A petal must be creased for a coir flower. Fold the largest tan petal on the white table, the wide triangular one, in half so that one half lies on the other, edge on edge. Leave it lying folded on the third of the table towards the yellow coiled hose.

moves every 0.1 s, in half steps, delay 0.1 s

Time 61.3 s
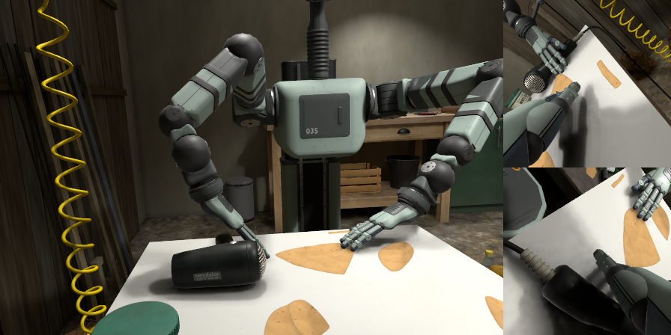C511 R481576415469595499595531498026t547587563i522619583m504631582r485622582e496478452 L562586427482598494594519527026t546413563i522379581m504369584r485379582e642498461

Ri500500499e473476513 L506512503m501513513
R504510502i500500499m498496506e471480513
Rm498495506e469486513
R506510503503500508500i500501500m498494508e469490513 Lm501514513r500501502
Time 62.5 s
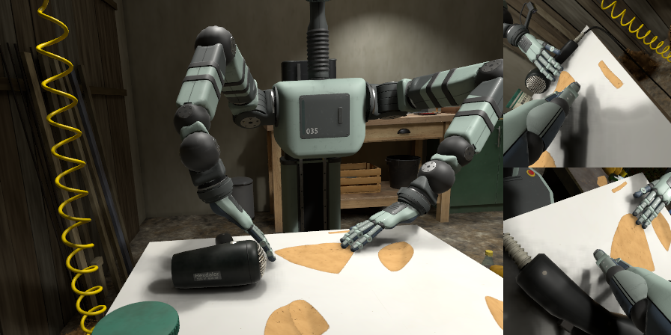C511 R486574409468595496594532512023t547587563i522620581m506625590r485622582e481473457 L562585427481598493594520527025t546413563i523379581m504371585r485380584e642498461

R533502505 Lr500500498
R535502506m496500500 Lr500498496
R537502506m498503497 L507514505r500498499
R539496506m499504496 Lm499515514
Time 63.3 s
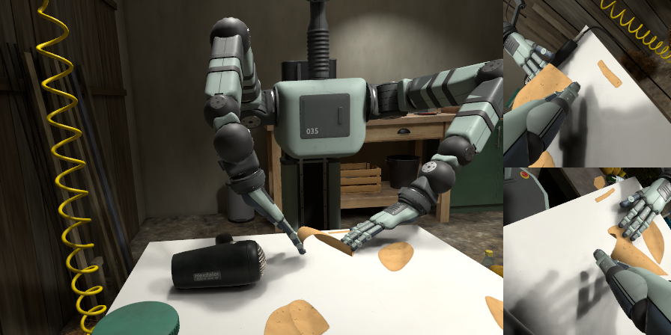C511 R500570410466594496593534511025t547587563i522620582m500628586r485622582e489468458 L563586427481598494594520527026t546413563i523379581m504370584r485378582e642498461

R522458504 Lm499517516
R514452503 Lm499518516
R508450501
R510454503
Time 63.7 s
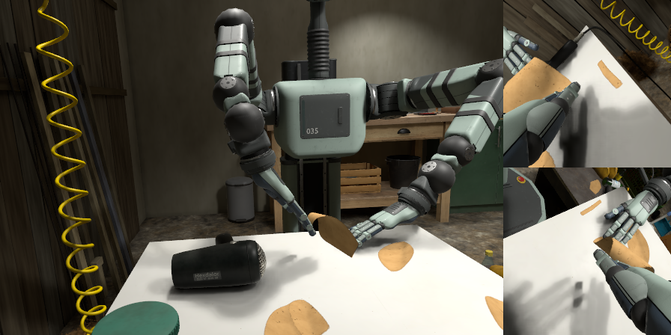C511 R504561411466594496593535511025t547587563i522620582m504629586r485622582e492463462 L563586427481598494594520527026t546413563i523379581m504370585r485378582e642497461

R521464506
R529476509
R535488512 Lm499518515
R536498514
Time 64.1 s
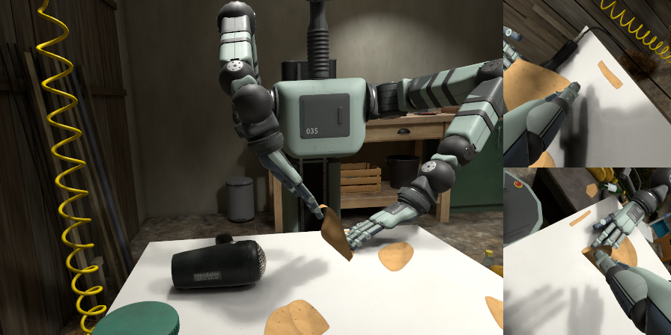C511 R509554412466594496593534511025t547587563i522620582m504629586r485622582e493459465 L562586427481598494594520527026t546413563i523379581m504371585r485378582e642497461

R535504512
R533510509494496503500
R529512505486488505500 Lm499518516
R526514501481482508500i500500499
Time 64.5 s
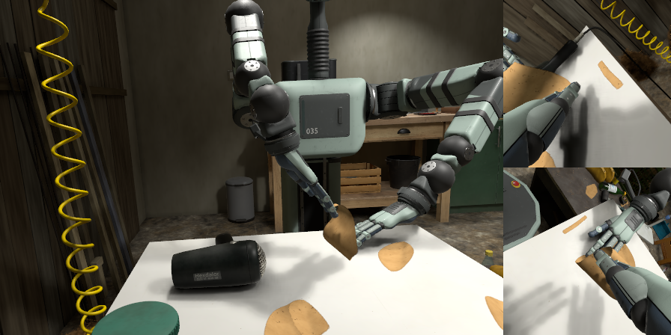C511 R516556414465593493593536512025t547587563i522620582m504629586r485622582e498457466 L562585427481598494594520527025t546413563i523379581m504371585r485378582e642497461

R522516500479480510500
R516516496481480510500
R512518497481482510500 Lm500519516
R508514497486486505500
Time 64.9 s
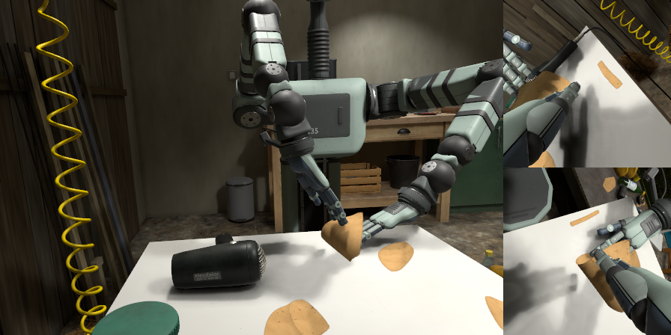C511 R520559413461588475588544519025t547587563i522620581m504629586r485622582e507456468 L563586427481598494594520527026t546413563i523379581m504371585r485378582e642497461

R504506500492494503500
hold
R498500500500500500500m500499500 Lm499519516
hold
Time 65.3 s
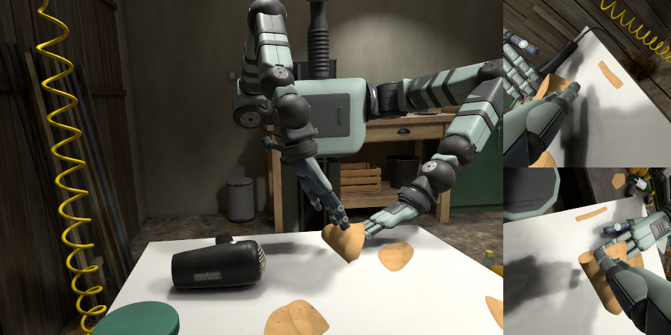C511 R521560413460586469586547521025t547587563i522620581m504629585r485622582e510456469 L562585427481598493594520527025t546413563i523379581m504371586r485378582e642497461

hold
hold
hold
R496490500 Lm499519515
R494480499
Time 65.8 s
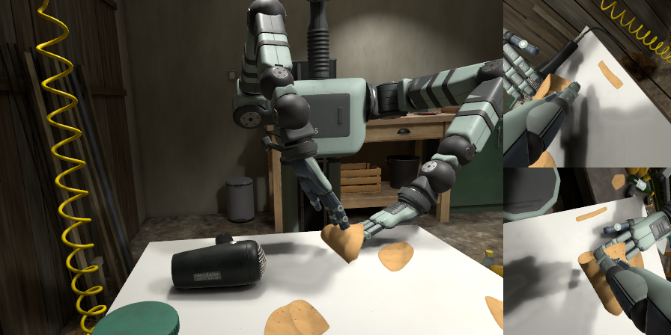C511 R521560413460586469586547521025t547587563i522620581m504628585r485622582e510456469 L562585427481598493594520527025t546413563i523379581m504371586r485378582e642498461

R490476497
R488476497
R485478495
R483480496
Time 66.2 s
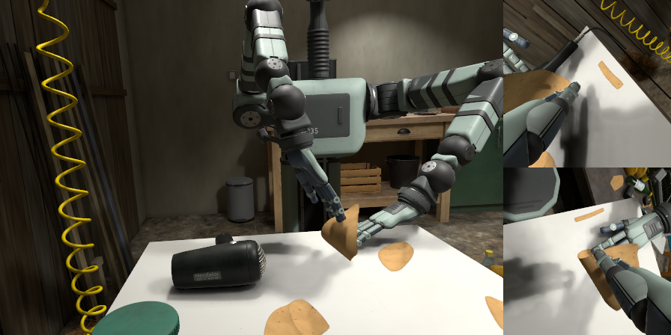C511 R519555412460586469586547521025t547587563i522620581m504628585r485622582e509454471 L562585427481598494594520527025t546413563i523379581m503371585r485378582e642498461

R483482496
R484480498
R492482499
R502486502 Lm500518516
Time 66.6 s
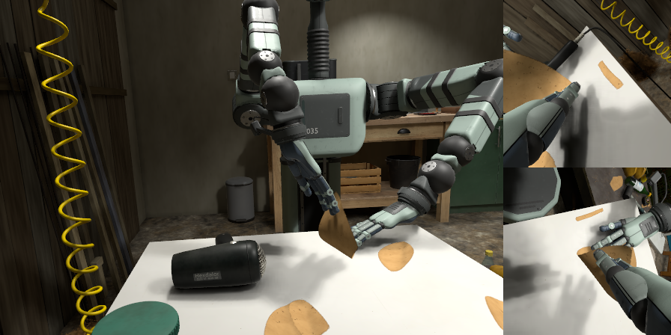C511 R515551411460586469586547521025t547587563i522620581m504628585r485622582e507452472 L562585427481598494594520527025t546413563i523379581m503371585r485378582e642498461

R513494505
R521500508
R523506508
R523510508
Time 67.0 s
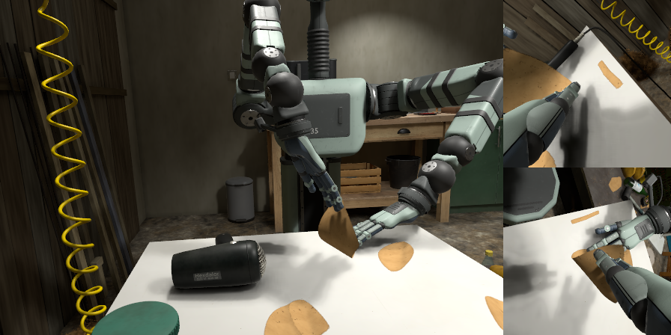C511 R519550412460586469586547521025t547587563i522620581m504628585r485622582e508452473 L563585427481598493594520527025t546413563i523379581m504371585r485378582e642498461

R521512508 Lm499519516
R519514508
R515518507
R513520505
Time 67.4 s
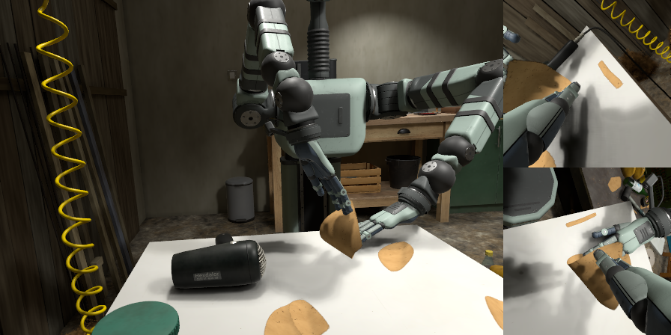C511 R523553413460586469586547521025t547587563i522620581m504628585r485622582e510452473 L563585427481598493594520527025t546413563i523379581m504371586r485378582e642498461

R506524503
R500526502
R492524499
R488520497
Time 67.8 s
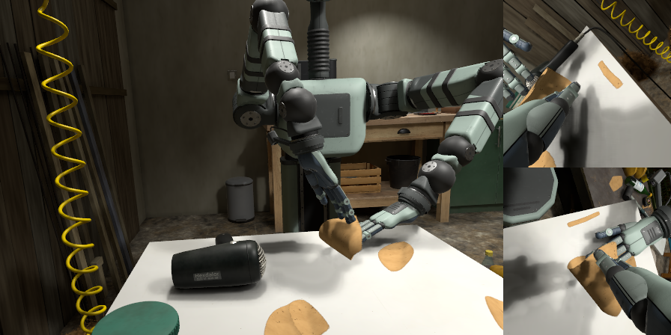C511 R524558414460586469586547521025t547587563i522620581m504628585r485622582e512455471 L563585427481598493594520527025t546413563i523379581m504371586r485378582e642498461

R490512497
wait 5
R498500500
Lm499519515
hold
hold
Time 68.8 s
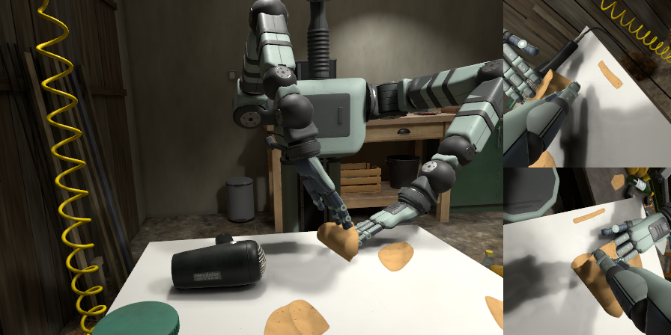C511 R522560413460586469586547521025t547587563i522620581m504628585r485622582e511456469 L562585427481598493594520527025t546413563i523379581m504371586r485378582e642498461

R499508494
R497516490
R495520490
R495518492
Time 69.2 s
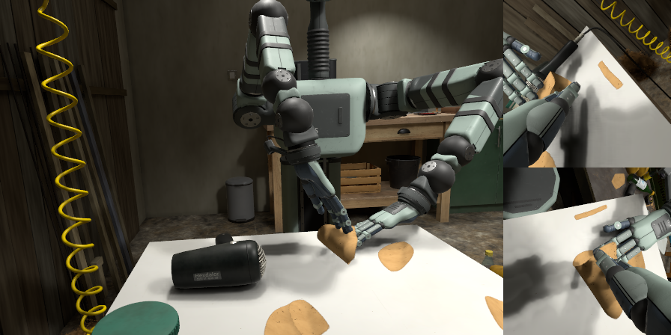C511 R522562412460586469586547521025t547587563i522620581m504628585r485622582e511458468 L562585427481598494594520527025t546413563i523379581m503371585r485378582e642498461

R495518494
R493518495i500500501 Lm500519516
R492520497
R492520499m500500501
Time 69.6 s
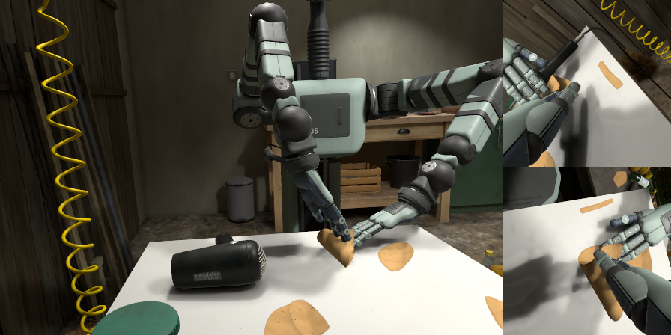C511 R521566410461587469586547521025t547587563i522621580m504629585r485622582e511460465 L562585427481598493594520527025t546413563i523379581m504371585r485378582e642497461

R494512499
hold
hold
Ri501498502m499500501
hold
